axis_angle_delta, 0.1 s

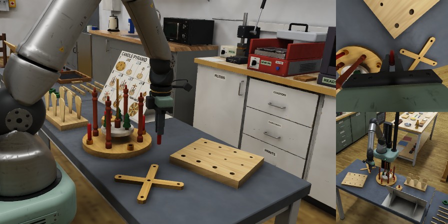R 478 90 117, 1 0 -100, -31 -95 0, 13. Base. Camera -87 -685 494, 58 75 -31, 80 -60 5

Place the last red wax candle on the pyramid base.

position: -2.4 4.4 -0.2; rotation: 0.04 0.04 1.00 9.0; gripper: 0.0
